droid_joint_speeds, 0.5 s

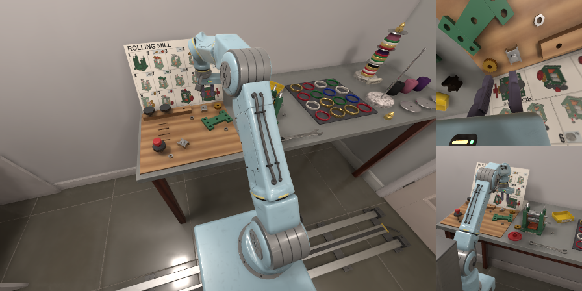R joints -2 43 8 65 -31 88 -6, 678 59 109, -1 -1 -100, 18 98 -1, 28. Torso joints 375. Base. Camera 14 166 556, 61 -16 -78, -25 -97 0

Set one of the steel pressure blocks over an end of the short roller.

[-0.03, 0.11, 0.05, 0.00, 0.01, -0.13, -0.08, 0.61, 0.000, 0.000, 0.000, 0.000]
